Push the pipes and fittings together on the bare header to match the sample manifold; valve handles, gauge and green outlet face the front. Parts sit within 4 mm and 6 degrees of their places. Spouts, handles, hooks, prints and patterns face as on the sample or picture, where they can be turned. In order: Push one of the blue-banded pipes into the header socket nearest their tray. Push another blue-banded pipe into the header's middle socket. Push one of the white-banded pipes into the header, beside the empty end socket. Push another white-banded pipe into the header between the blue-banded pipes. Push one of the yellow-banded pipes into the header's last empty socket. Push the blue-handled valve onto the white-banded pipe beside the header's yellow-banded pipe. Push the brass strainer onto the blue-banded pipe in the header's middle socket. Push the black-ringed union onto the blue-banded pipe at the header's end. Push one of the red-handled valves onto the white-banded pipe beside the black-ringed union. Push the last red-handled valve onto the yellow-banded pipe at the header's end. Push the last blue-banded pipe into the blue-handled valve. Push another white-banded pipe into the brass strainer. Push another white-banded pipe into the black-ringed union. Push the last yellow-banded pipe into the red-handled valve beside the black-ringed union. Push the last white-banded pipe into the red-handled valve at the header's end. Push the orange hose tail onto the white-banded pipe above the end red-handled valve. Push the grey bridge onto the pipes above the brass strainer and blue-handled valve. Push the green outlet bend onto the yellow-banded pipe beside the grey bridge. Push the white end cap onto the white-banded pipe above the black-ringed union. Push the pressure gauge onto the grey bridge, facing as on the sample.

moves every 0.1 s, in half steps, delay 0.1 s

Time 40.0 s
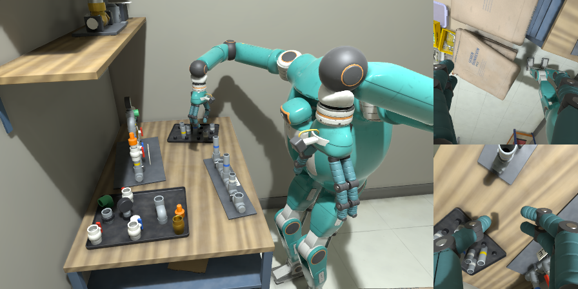C530 R472644558499600497437498422038t500472646i512527647m488527646e515579620 L546595364500600499463501593126t500575645i512426647m488426647e613565377

R451500606502500500500
R453502604
R455506604
R453522606502500500500e513494510
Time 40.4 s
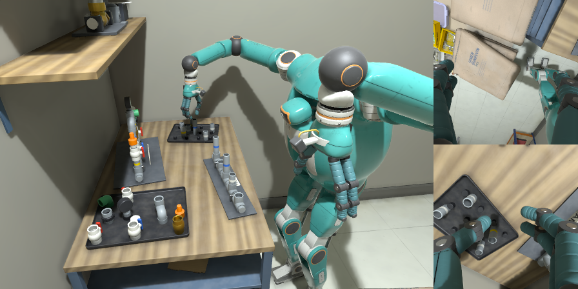C530 R463644578500600498437498422038t500472646i512527647m488527646e521577626 L546595364500600499463501593126t500575645i512426647m488426647e613565377

R453540604
R453562606
R455582604502498500500
R456584596504498501500
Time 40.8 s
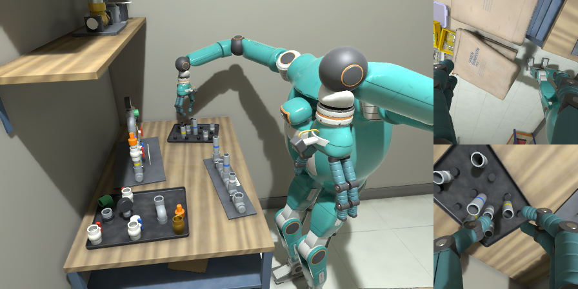C530 R453654602500600498437499422038t500472646i512527647m488527646e521581626 L546595364500600499463501593126t500575645i512426647m488426647e613565377

R460578587
R472558562
R484536538
R491516517
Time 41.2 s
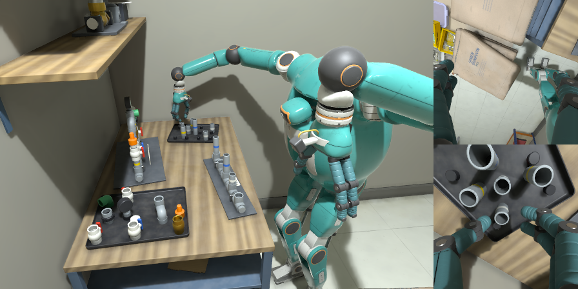C530 R445669620500600499437499422038t500472646i512527647m488527646e517590623 L546595364500600499463501593126t500575645i512426647m488426647e613565377

R497506504
hold
hold
R502512500500502500500
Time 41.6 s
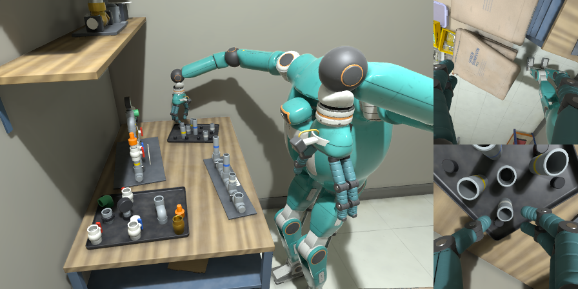C530 R445670620500600500438499422038t500472646i512527647m488527646e516591623 L546595364500600499463501593126t500575645i512426647m488426647e613565377

R504524503
R504528503500502498500
R502524502
R500520500
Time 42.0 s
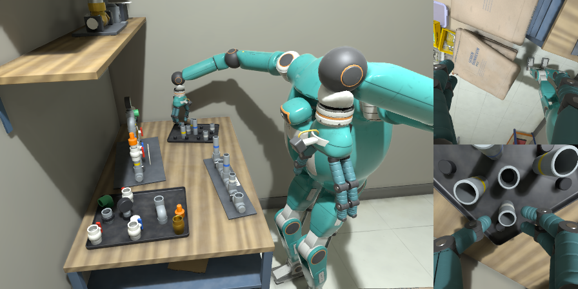C530 R445675621500600500436500423038t500472646i512527647m488527646e516594622 L546595364500600499463501593126t500575645i512426647m488426647e613565377

R500514500
R500508500
hold
hold
